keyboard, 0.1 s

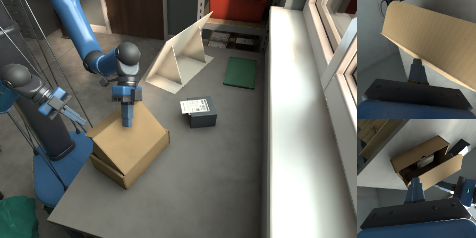R -321 559 547, 69 72 -12, 52 -37 77, 0. L -168 562 543, -3 80 -59, 48 53 70, 0. Base. Camera 738, 0 71 71, 100 0 0

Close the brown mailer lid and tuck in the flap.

R> d17 f3 w14 i3 l1 L> a1 f2 w1
